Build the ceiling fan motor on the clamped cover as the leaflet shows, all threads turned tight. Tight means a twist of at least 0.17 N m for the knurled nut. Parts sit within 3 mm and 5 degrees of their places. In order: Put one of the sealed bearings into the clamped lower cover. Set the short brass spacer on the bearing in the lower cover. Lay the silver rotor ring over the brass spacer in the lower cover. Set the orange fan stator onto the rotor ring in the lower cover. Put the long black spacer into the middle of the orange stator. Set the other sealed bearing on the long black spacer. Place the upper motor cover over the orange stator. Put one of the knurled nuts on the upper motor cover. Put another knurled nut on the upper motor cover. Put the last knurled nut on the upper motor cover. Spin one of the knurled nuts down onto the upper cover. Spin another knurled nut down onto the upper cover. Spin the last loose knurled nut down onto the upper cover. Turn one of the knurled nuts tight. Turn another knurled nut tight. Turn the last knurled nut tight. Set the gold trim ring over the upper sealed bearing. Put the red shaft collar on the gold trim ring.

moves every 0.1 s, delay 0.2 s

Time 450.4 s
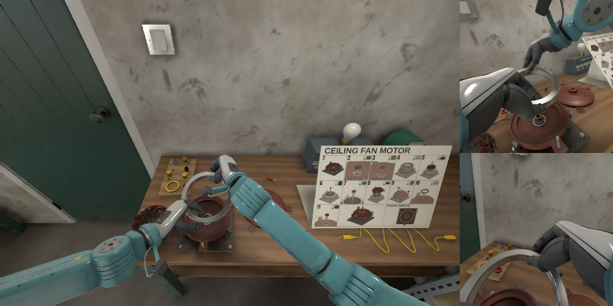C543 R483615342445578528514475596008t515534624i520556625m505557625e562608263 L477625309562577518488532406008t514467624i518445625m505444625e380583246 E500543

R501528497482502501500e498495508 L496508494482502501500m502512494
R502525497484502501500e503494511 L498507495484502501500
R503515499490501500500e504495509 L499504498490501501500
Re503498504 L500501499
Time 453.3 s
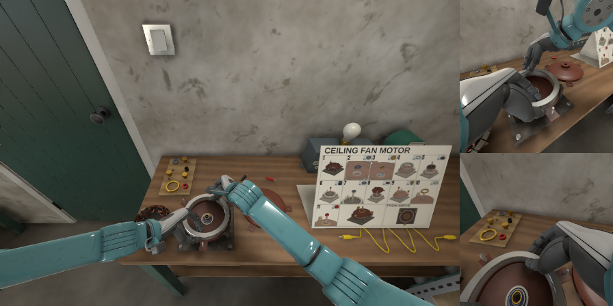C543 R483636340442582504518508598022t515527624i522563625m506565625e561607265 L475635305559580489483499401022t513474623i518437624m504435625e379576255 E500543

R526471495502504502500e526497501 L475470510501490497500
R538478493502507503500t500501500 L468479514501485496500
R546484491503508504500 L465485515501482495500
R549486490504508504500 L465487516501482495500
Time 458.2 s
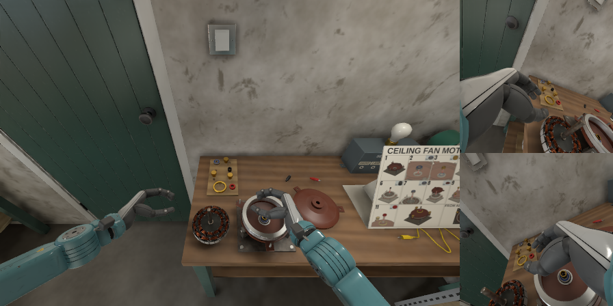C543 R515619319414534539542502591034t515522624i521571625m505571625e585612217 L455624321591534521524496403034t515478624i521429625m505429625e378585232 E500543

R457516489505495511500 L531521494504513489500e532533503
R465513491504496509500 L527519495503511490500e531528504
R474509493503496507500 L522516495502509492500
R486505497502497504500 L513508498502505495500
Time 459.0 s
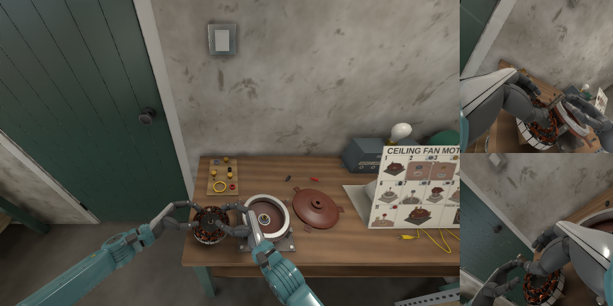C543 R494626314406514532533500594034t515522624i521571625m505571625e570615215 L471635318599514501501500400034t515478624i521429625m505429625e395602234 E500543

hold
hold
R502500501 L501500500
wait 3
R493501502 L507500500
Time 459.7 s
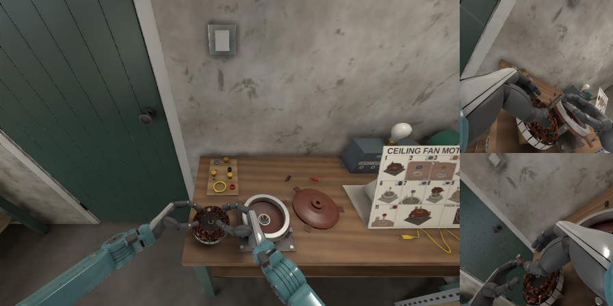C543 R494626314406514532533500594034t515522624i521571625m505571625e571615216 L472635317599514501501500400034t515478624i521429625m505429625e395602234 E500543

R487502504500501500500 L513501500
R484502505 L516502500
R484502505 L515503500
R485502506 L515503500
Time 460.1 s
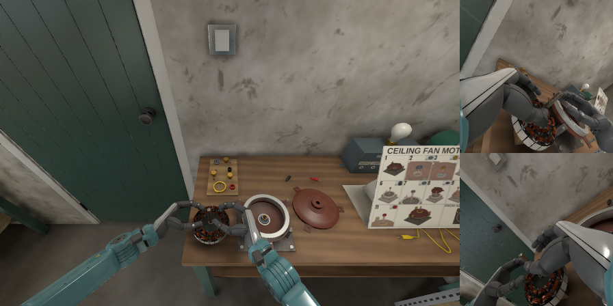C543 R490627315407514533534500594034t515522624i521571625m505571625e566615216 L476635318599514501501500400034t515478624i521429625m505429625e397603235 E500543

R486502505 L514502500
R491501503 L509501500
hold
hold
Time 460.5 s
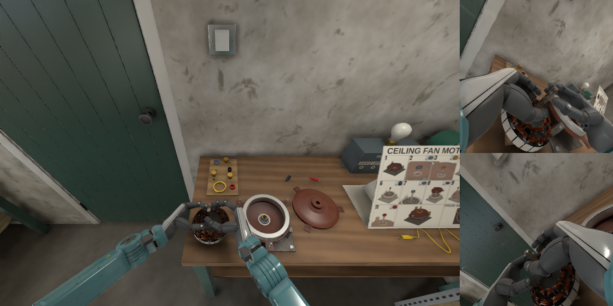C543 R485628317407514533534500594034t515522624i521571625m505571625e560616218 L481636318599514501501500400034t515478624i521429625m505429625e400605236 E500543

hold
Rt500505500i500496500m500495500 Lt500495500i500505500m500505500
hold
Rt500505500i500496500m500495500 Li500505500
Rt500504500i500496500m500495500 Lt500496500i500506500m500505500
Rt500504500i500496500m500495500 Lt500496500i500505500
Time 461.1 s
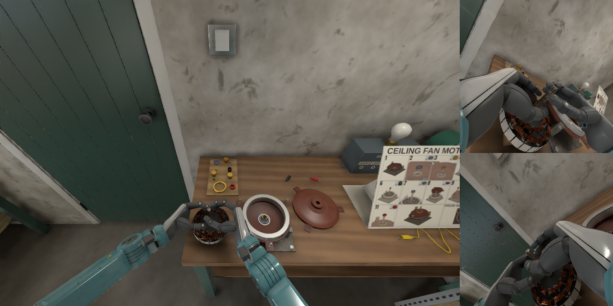C543 R485628317407514533534500594026t515526624i521568625m505567625e560616218 L481636318599514501501500400025t515474624i521433626m505433625e400605236 E500543

Rt500504500i500496500m500495500 Li500506500m500505500
Rt500504500i500496500m500495500 Lt500496500i500506500m500505500
Rt500504500i500496500m500495500 Lt500496500i500506500m500505500
Rt500504500i500496500m500495500 Lt500496500i500506500m500505500
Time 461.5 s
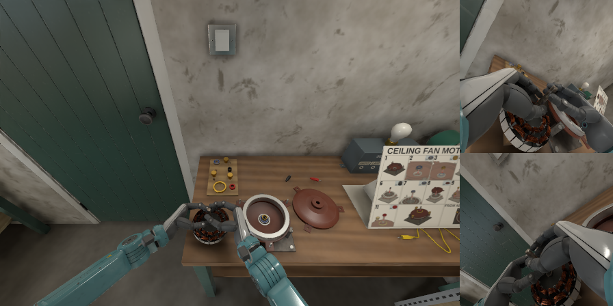C543 R485628317407514533534500594016t516531624i521563625m505561625e560616218 L481636318599514501501500400016t515470624i521439626m505438625e400605236 E500543

Rt499502500i500496500m500495500 Lt500496500i500506500m499505500
Rt500499500i500496500m499500500 Lt500499500i500503499m499500500
Ri500496500 Lt501488496i499509496m500503498
Ri500495500 Lt503475490i498517492m501507496
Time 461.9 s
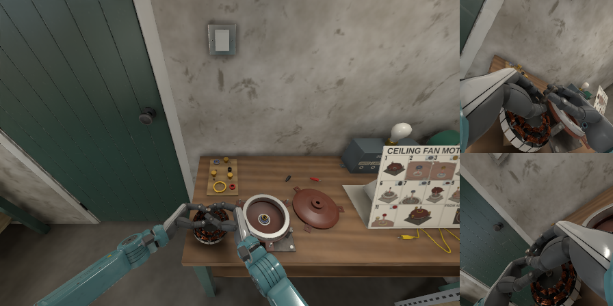C543 R485628317407514533534500594010t515533625i521558625m504557626e560616218 L481636318599514502502500400009t515467625i522444627m504443626e400605236 E500543

Rt500508498i500496499m500496499 Lt504468485i498523489m501511495
Rt502521493i499489495m501492497 Lm501510495
Rt503531487i498481491m501488495 Li499524489m500511495
Rt504532485i498479489m501487493
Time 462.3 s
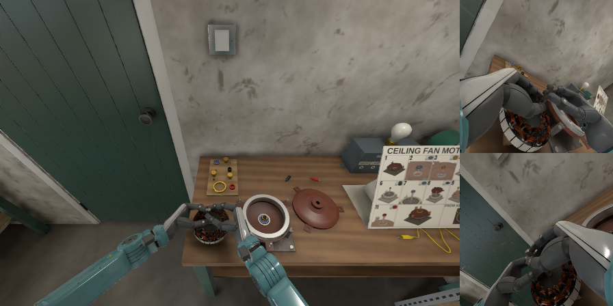C543 R485628317407514533534500594009t516533624i521557626m504558626e560616218 L482636318599514501501500400006t515464624i520444626m504443625e400605236 E500543

hold
hold
Rm501487494
hold
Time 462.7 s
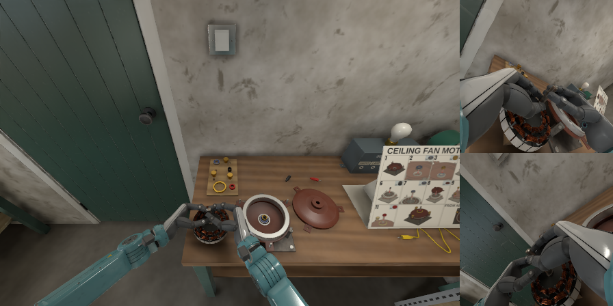C543 R485628317407514533534500594005t515536624i521556625m504557625e560616218 L482636318599514502502500400005t515464624i521444626m504443625e400605236 E500543

L499499499
R500496499 L499496499
R500492499 L499493499
R500488500 L500489500
R500487500 L500487500
R500491500
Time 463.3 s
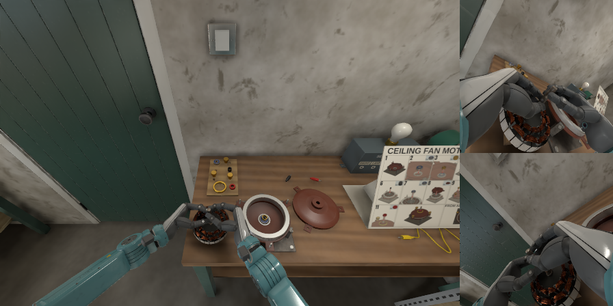C543 R485627317407515533533501594005t515536624i522556625m505557626e561616218 L481635317599514502502500400005t514464624i521444626m503443625e399604236 E500543

R500494500 L500495499
hold
hold
hold
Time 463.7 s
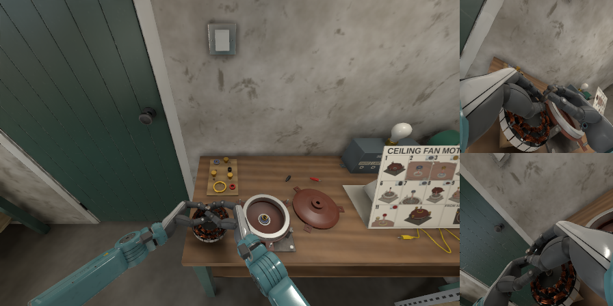C543 R485624317407514533534500594005t515536624i522556625m505557626e561616218 L481632317599514502502500400005t514464624i521444626m503443625e398603236 E500543

hold
R501489500 L500489500
R501479500 L500479499
R500470499e504500503 L500470499
R502467499 L502468499i498524488m501512494
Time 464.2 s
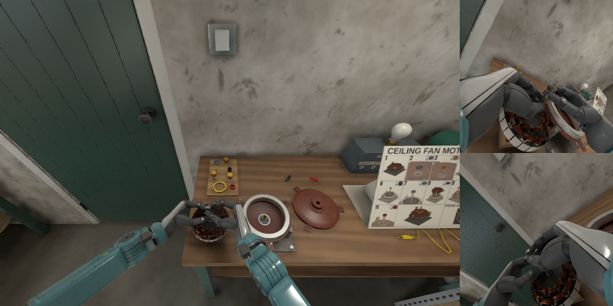C543 R485623317407514533534501594005t515536624i522556625m505557626e561616218 L481631317599514502502500400005t514464624i521444626m503443625e397602236 E500543

R509467501 L508468501
R517471502 L516472501
R527481502 L527482502
R534491503t505531485i498481491m500486493 L535491502
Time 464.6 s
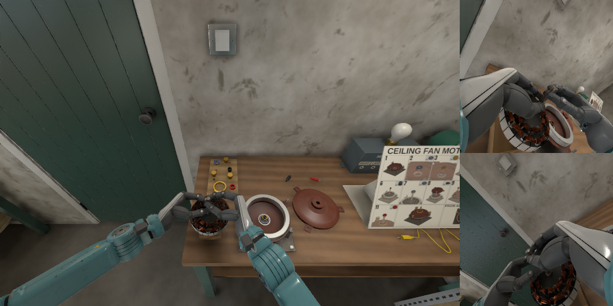C543 R486610317407514533534500594005t515536624i522556625m505557626e564616219 L483618318599514502502500400005t514464624i522445626m503443625e391597240 E500543

R538497503 L538497503
R539498503 L538498503
R538499503 L537498503
R538499503t508531486i503480491m501487493 L537498503
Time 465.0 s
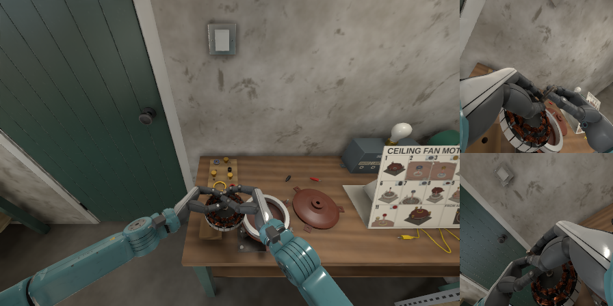C543 R501605319407514533533500594005t513536624i516556625m504556626e580614221 L498614319599514501501500400005t514465624i522445626m503444625e398600249 E500543

R538500503 L538498503
R538499503 L538498504e527506518
R538499503t506532485i496482492 L537499503
R535500503 L534501503
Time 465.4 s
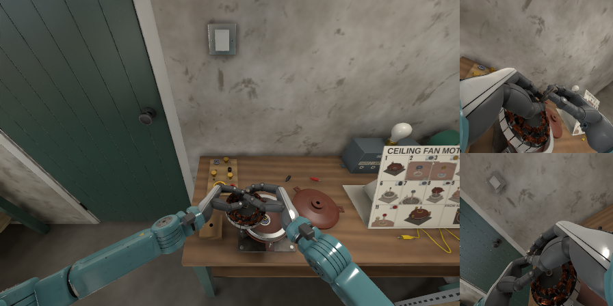C543 R517606320407514533533500594005t515535624i525555625m504556625e595607222 L514614321599514501502500400005t514465624i522445626m503444625e409603256 E500543

R526507502 L526508501
R517514501t508533484i492484492 L516515500
R508519501 L506519500
R502517500 L501518499
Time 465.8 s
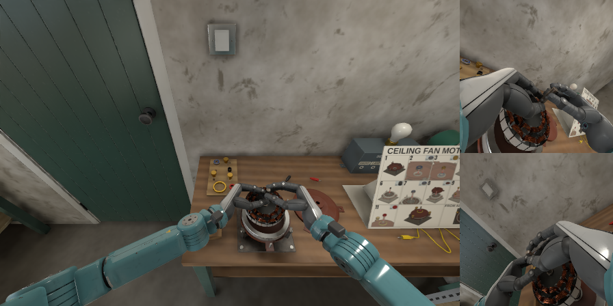C543 R530608321407514533533501594005t514535624i528553625m504556625e605602221 L527616322599514501501500400005t514465624i522445626m503443625e420607258 E500543

R500511500t509533484i493483491 L499511499
hold
hold
hold
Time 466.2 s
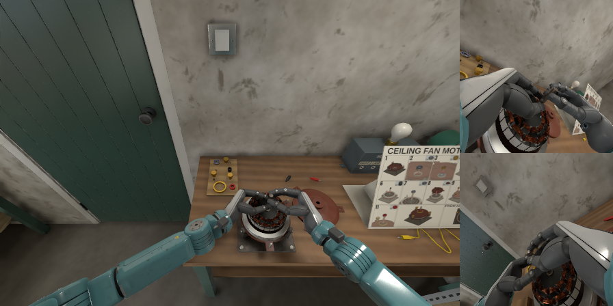C543 R531614322407514533533500594005t513535624i522555625m504556625e604602221 L528623322599514501501500400005t514465624i522445626m503444625e423609255 E500543

hold
R500502500500500499500 L500500500500500499500
R500505500500500498500t511533484 L500504500500500498500
R500507500 L500506500
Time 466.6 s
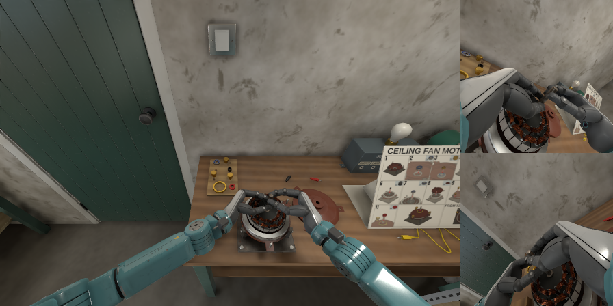C543 R531615322407514533533500594005t513535624i519555625m504556625e604602222 L528623322599514501501500400005t514465624i522445626m503444625e424609255 E500543

R500506500 L500505500
R500503499
hold
L500500500
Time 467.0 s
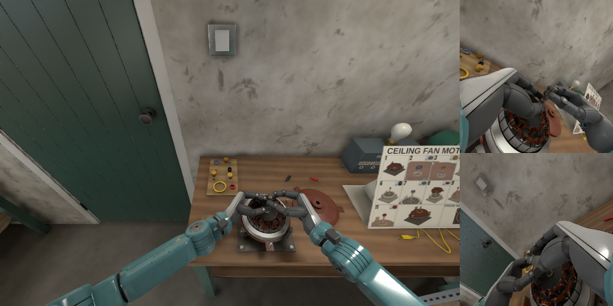C543 R531617322407515533533499594005t514535624i519555625m504556625e604602222 L528626323599512501501500400005t514465624i522445626m503444625e426611253 E500543

hold
hold
R500501500 L500500500
R500504500 L500503500
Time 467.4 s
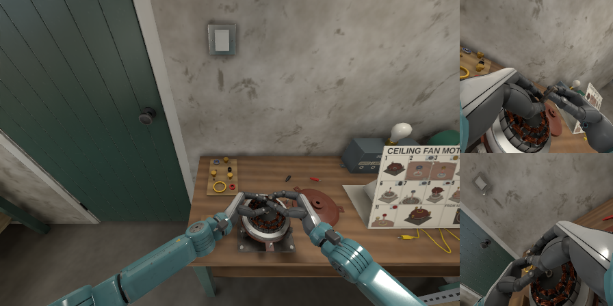C543 R531617322407515533533499594005t514535624i519556625m504556625e604602222 L528626323599513501501500400005t514465624i522445626m503444625e426611252 E500543

R500505499 L500504500t506469486i498524487
R500504499 L499503499
R500502499 L499502499
Li499523488m502511494
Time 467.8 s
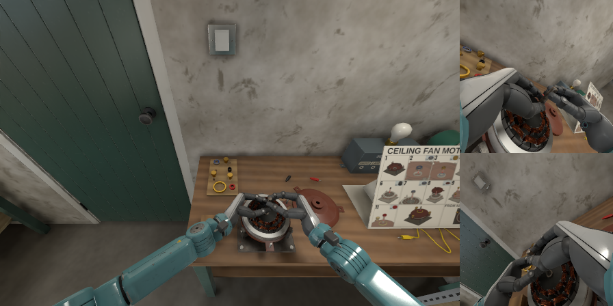C543 R531620322407515533533499594005t514535624i519556625m504556625e603603222 L528628323599513501501500400005t514465624i520445626m503444625e427611251 E500543

hold
hold
hold
R500501500 L500500500
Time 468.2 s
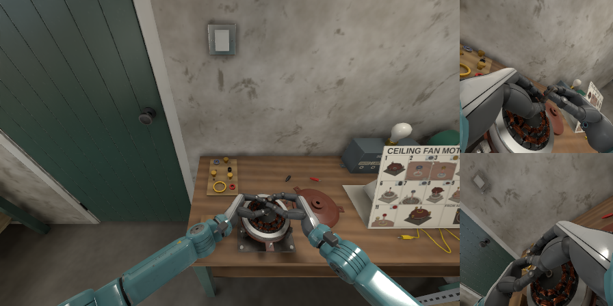C543 R531620322407515533533499594005t514535624i519556625m504556625e603603222 L528629323599513501501500400005t515465624i522445626m504444625e428612251 E500543

R500503500 L500502500
R500504499 L500503500
R500504499 L500502499
L500501499
hold
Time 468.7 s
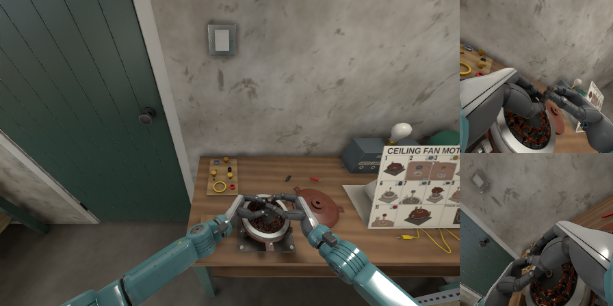C543 R531621322407515533533499594005t514535624i519556625m504556625e603603222 L528630323599513501501500400005t515465624i522445626m504444625e429612250 E500543

hold
Rt505517494i501491497m500493497 Lt503484495i498513495m500505498
Rt499500500i500499500m500499500 Lt499500500i500501500m500501500
Rt500499500i500501500m500501500 Lt500501500i500499500m500499500
Rt500499500i499501500m500502500 Lt500501500i501499500m500498500
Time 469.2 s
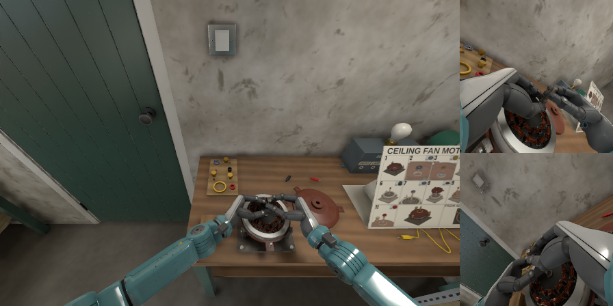C543 R531622322407515533533499594007t514534624i519556625m503556625e603603222 L528630323599512501501500400007t515466624i521444626m504444625e429612250 E500543

Rt501499499i499502499m500502499 Lt500501499i500498499m500498499
R501500499t500498500i499503500m500503500 L499500500t500502500i500498500m500497500
R507497497t500492500i501510500m500509500 L492498500t501508500i500489499m500492500
R515493495t500489500i502514500m500512500 L483494500t501511500i500485499m500488500
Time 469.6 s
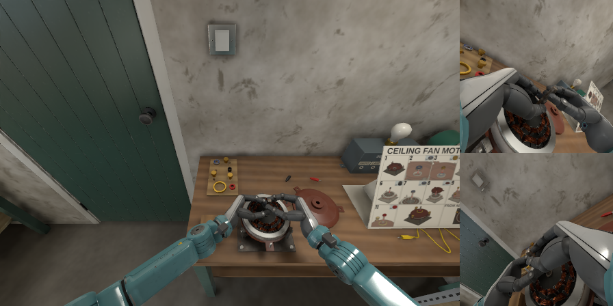C543 R531622322407515533533499594012t515532624i518559625m503559625e603603222 L528630323599512501501500400012t514468624i522442626m504441625e429612250 E500543

R520487493t501492500i502510500 L477489500t501508500i500489499m500490500
R523482492i502505500 L475484500i499495500
R523476492m501502500 L476477500
R520471492 L478472500
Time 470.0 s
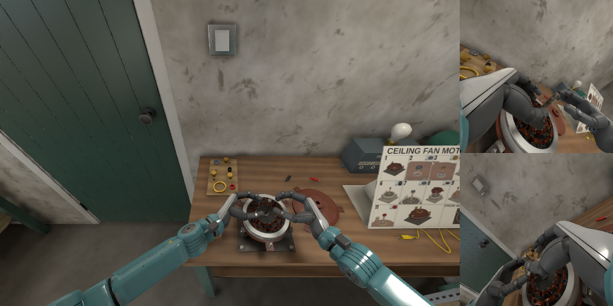C543 R539617319407516533534499594033t515523624i520571625m503570625e610597219 L519626323599512502502500400033t515478624i522429625m504430625e419610251 E500543

R513472495 L485472500
R506477498 L493477500
R502487499 L499487500
R500495500
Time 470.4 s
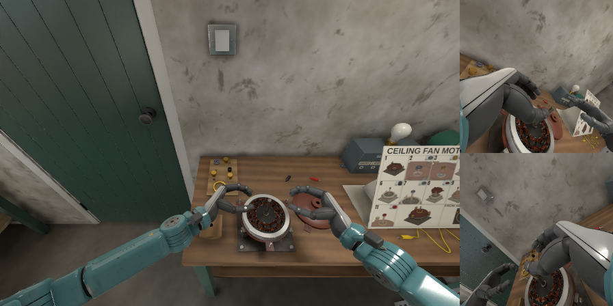C543 R545607317407516533533499594034t515522624i521571625m504571625e616591217 L513616323599512502502500400034t515478624i521429625m504429625e410605254 E500543

hold
L500500500
hold
Rt500499501i500502501
Rt500492501i499510502m500492496
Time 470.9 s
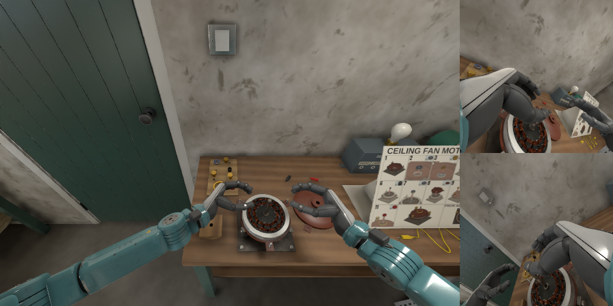C543 R545605317407515533534499594034t515522624i521571625m504571625e617590216 L513614323599512502502500400034t515478624i521429625m504429625e408603256 E500543

Rt500480502i497520502m501476477
Rt500474500i495527499m501475462
Rt500474498i495524497m503484461
Rt500483497m502495476
Rm500498489
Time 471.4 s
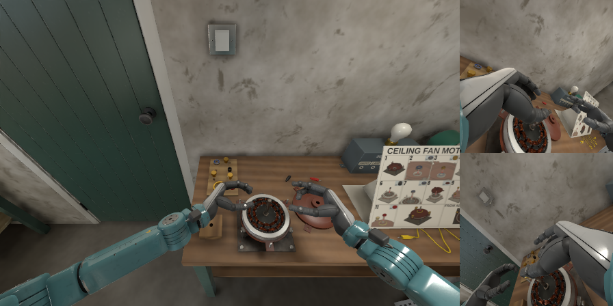C543 R545605317407515533534499594056t515500626i517596627m506546595e617590216 L513614323599512502502500400034t515478624i521429625m504429625e408603256 E500543

Rt500497499m500499494
Rm500500495
hold
hold
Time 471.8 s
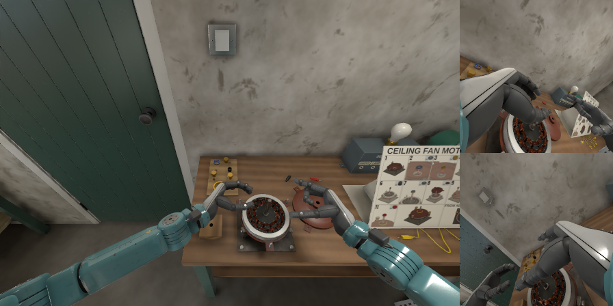C543 R545605317407515533534499594070t515488623i515604624m506543578e617590216 L513614323599512502502500400034t515478624i521429625m504429625e408603256 E500543

R506494502499500497500 L492496500500499501500
R513486506497499493500 L482492501499497503500e479486505
R520478510496498488500 L469488502498495506500
R524471513495497485500e537443526 L459483503498493507500
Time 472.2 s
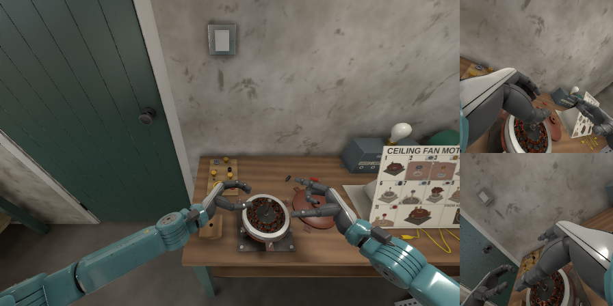C543 R547602318408520532533500594071t515488623i515604624m506544574e620586218 L510612323599514503503499400034t515478624i521429625m504429625e404601256 E500543

R527468514495497484500e536427529 L453481502497492508500
R529467514495498483500 L452480502497491508500
R525471512495499485500 L458482502498492507500
R516478510496499489500 L468487502499494506500
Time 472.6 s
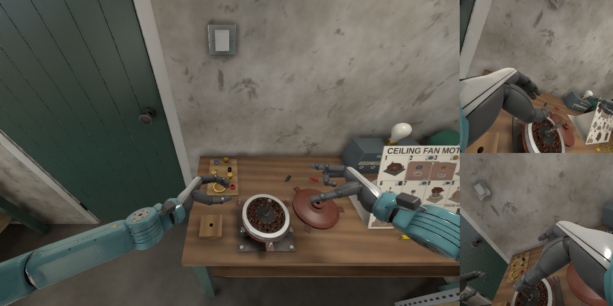C543 R559591324414543527529499596071t515488623i515604624m506544574e634558229 L491605324596526514515496401034t515478624i521429625m504429625e387587256 E500543

R512483509497498491500 L474490502499495505500
R514482508498498491500 L475489501499496504500
R515481507498498491500 L467486501498494505500e479469492
R516481507497499491500 L458483502497492507500
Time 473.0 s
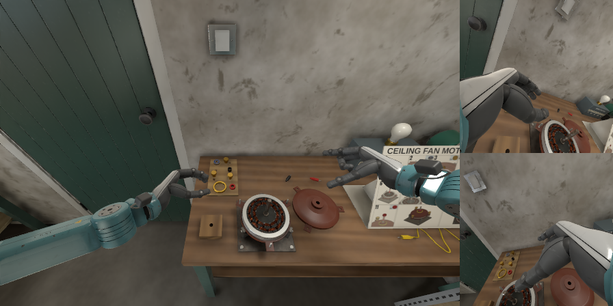C543 R565583327421557522527500596071t515488623i515604624m506544574e636546233 L478600325592533521523496403034t515478624i521429625m504429625e379577253 E500543

R511486506498499494500 L453480503497491508500
R504493503499499497500 L452480503497492509500
L451480503498492509500
R500500500 L451480504498491508500
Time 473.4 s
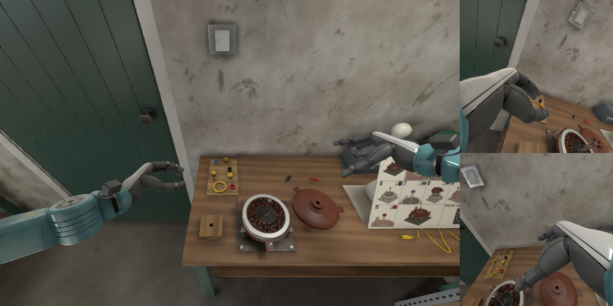C543 R570578330426564519525500597071t515488623i515604624m506544574e636544233 L459593326585544530536495407034t515478624i521429625m504429625e369560247 E500543

L452480504497491508500
L452480503497491509500
L453480503498491509500
L454481502498491508500
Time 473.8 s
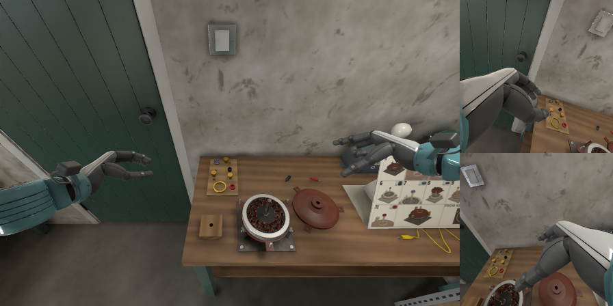C543 R570578330426565519525500597071t515488623i515604624m506544574e636544233 L441586327576554537546496411034t515478624i521429625m504429625e365549239 E500543

L461484502498493507500
L470488502498494505500
L482493501499497503500
L493497500
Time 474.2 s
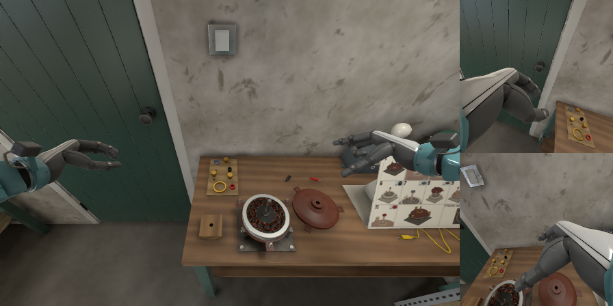C543 R570578330426564519525500597071t515488623i515604624m506544574e636544233 L421578328564563544557500418034t515478624i521429625m504429625e364537227 E500543

hold
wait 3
R500502500 L500502501
R500507500e500510500 L500507501e500507502
R500513500e500519500 L500513501e500511502
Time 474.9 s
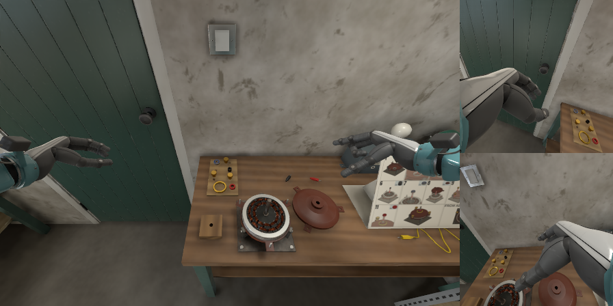C543 R570578330426564519525500597071t515488623i515604624m506544574e636544233 L419578328563564544558500418034t515478624i521429625m504429625e364537226 E500543

R500518501e500528499 L500518500499499500500e500514501
R500521501e499533500 L500521500e500516502
R500526500e499535500 L501526500500500500500e500518503
R500528500e499536500 L500528501e500518503
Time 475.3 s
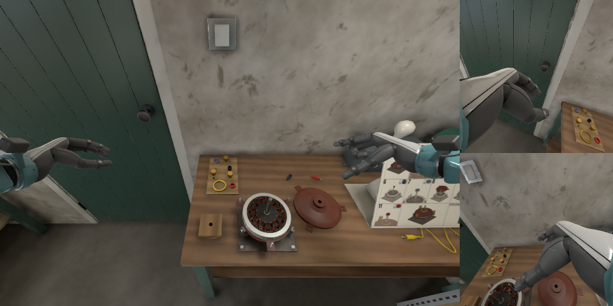C543 R570578328426565519525500597071t515488623i515604624m506544574e635549231 L419578326562565544558499419034t515478624i521429625m504429625e364536225 E500543

R500528501499500500500e498538500 L500528501e500518503
R500521501e498534500 L500521500e501515501
R500518500e498532500 L500519500e501515501
R500521499e498535499 L500521500e501516501
